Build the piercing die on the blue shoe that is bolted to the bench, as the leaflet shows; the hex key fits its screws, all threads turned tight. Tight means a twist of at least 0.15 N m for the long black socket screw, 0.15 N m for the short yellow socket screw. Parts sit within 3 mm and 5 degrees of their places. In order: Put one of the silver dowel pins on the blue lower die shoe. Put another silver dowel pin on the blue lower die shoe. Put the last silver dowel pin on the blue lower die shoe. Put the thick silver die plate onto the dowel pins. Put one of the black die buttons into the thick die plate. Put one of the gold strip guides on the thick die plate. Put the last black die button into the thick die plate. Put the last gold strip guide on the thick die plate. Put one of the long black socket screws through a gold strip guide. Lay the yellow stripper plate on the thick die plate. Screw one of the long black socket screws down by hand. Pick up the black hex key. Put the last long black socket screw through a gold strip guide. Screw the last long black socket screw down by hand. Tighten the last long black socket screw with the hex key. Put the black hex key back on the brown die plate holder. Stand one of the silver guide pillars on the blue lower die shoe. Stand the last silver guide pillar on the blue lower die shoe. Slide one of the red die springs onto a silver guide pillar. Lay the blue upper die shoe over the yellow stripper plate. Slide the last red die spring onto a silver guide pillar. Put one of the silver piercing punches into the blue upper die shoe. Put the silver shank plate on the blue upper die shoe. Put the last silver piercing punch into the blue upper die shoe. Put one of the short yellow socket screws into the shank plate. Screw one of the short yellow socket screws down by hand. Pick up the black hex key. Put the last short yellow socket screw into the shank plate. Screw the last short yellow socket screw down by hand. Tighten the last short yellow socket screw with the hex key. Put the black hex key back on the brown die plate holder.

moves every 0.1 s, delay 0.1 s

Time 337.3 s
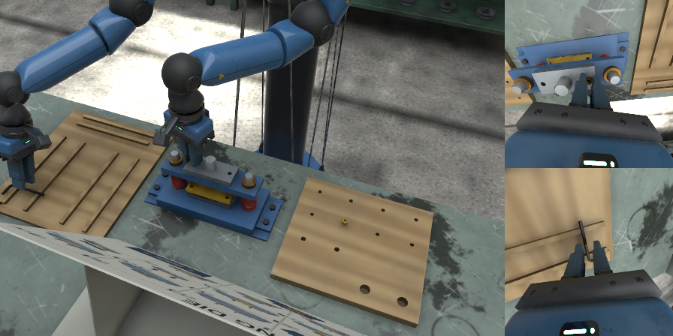C550 R373710412488594468467466412020e437635484 L474688413499600500421500562012e537633462

R500513498500499500480 L501495500
R499507498 L501487500
R500502499 L501480500500500500509
L504478499500498500500
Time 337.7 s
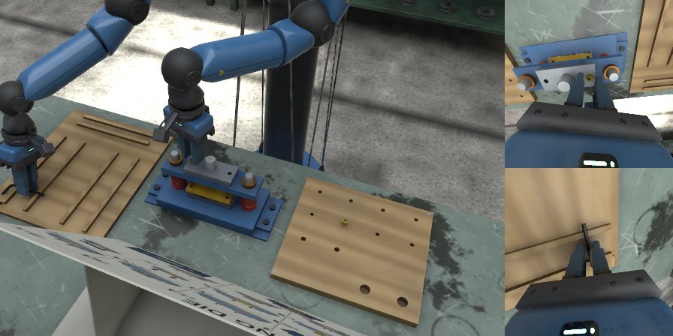C550 R373715412488594468468466412010e435633482 L474684413499600499421500562021e537633462

R500500500 L510481498500495500500
L521489495500488500500
L531496492500481500500
L540498489500476500500
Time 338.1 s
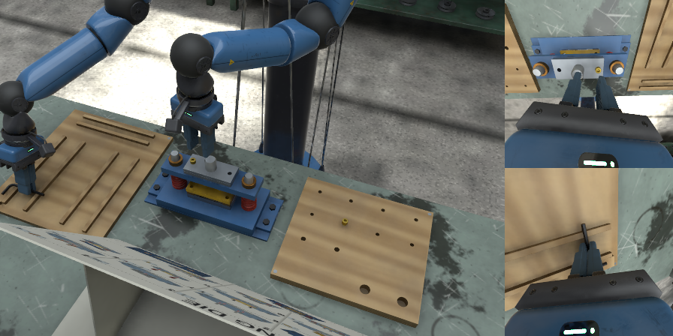C550 R373715412488594467468465412006e435633482 L481677411499600499413500550030e540634462

L546499487501472500500
L548500486501471499500
L548502487500471499500
L547507487500471500500
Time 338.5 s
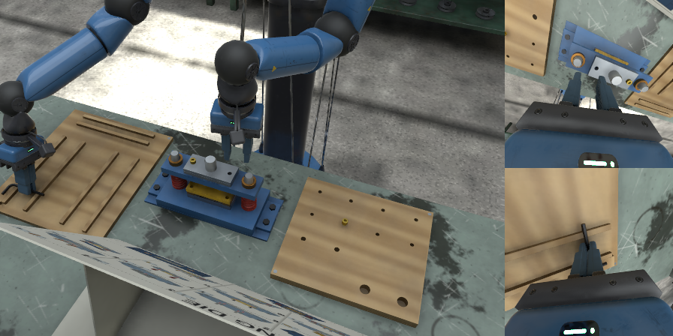C550 R373715412488594468468465412006e435633482 L501677406499600499400499510030e550640463

L546513488500470500500
L544519488500470499500
L542523488500470499500
L541525488500470500500
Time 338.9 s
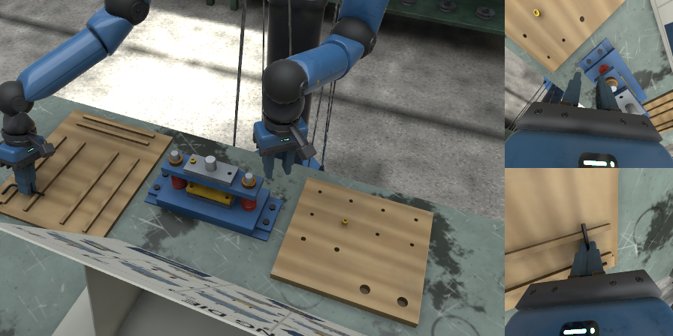C550 R373715412488594467468465412006e435633482 L521684400500600499407499464030e561644466

L542526489500470500500
L542526489500470500500
L541526488500470500500
L540525489500471500500
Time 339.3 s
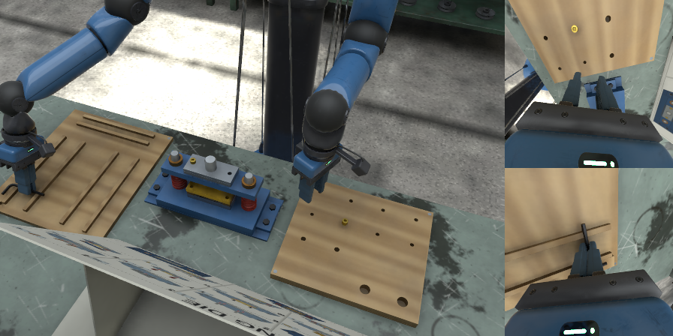C550 R373715412488594467468465412006e435633482 L540695395499600500433499425030e569646469

L537523490500473499500
L531518491500478499500
L523513493500484500500
L514508496499490500500
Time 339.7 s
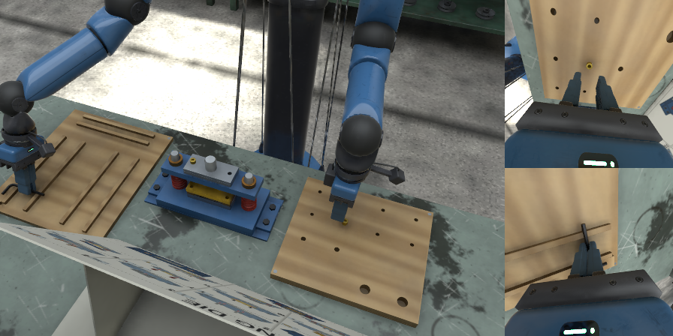C550 R373715412488594468468465412006e435633482 L555705391500600500466500406030e573647469

L507504498499494499500
L503502500500497499500
L501501500500499500500
hold
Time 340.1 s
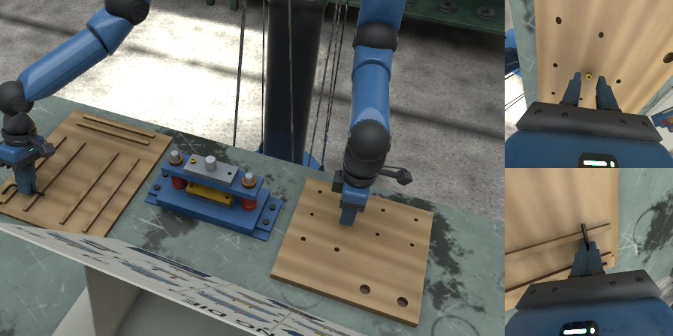C550 R373715412488594467468465412006e435633482 L558707390500600500474500403030e574647469

hold
hold
R501490500 L500506500
R502481501 L500511500
R505481502501495501500 L501511500501500500500
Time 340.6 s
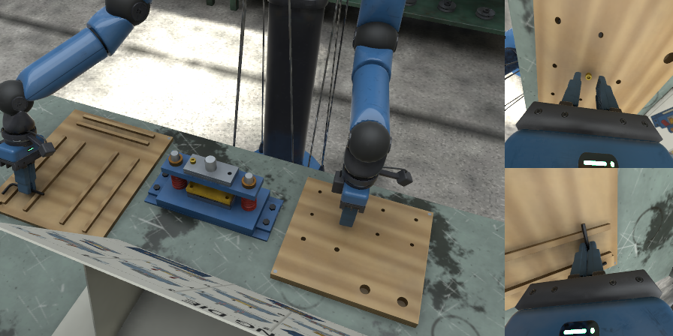C550 R373713412488594468468465412006e436634483 L558708390500600500474500403030e574647469

R509485503501489502500 L501509500500500500470
R515489505501481504500 L500506500500500500500
R520492507502475505500
R524493509503470505500
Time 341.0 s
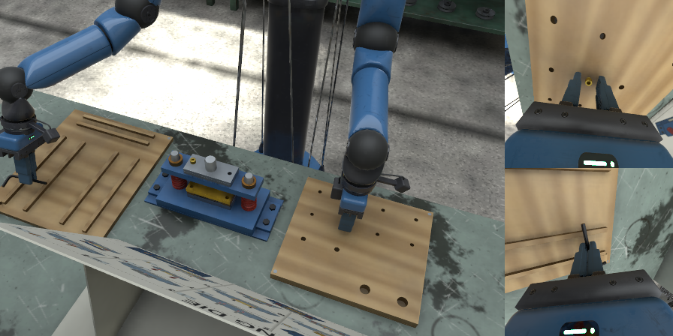C550 R377706413490594467485466407006e440638487 L558713390500600500474500403030e574646468

R526493510503467506500 L500500501
R527493511502467506500
R527492511502467506500
R527492510503466506500
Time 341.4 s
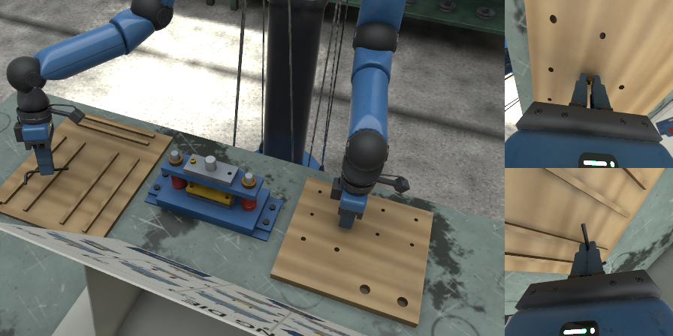C550 R388703418497595468533470410006e447642492 L558712390500600500474500403012e574646468

R527493510503466506500
R527493510501466506500
R527493510499467505500
R526493510498467505500
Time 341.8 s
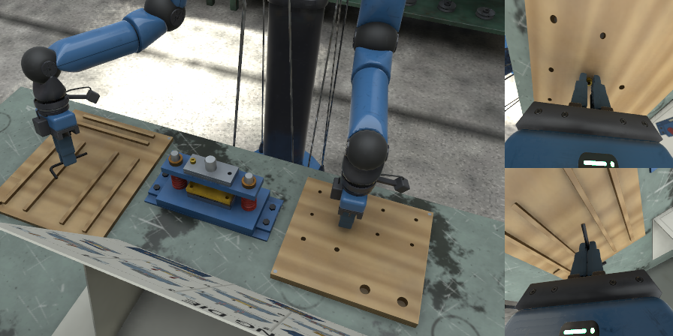C550 R401700422504596471576478439006e453646497 L558712390500600500474500403012e574646468

R526492510497466505500
R527492509497466505500
R527493510497466505500
R526493510497466505500
